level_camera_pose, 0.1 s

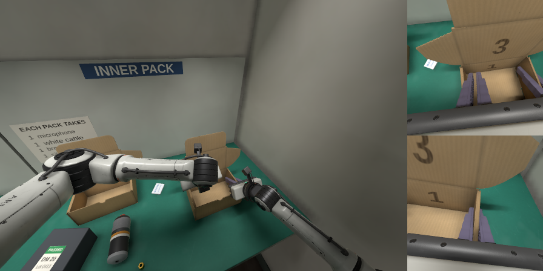R 128 550 460, -29 57 77, 93 -1 36, 9. L -28 466 378, -12 83 55, 94 -8 33, 8. Base. Camera 591, 0 53 85, 100 0 0
R532638365471557577593499536009 L493616344488583555594492533008 B500500500

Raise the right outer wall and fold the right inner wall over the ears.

R532639365471558576593499536000 L499616347499589546594485532000
